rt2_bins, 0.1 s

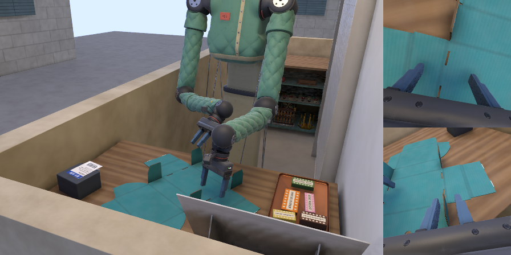R 683 94 99, 77 -26 -59, -31 -95 0, 30. L 892 284 43, 20 -6 -98, -31 -95 0, 90. Base. Camera 1795 709 709, -80 -46 -39, -51 86 2

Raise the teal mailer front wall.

0 128 132 121 128 128 126 185 130 130 121 128 128 126 47 128 128 128
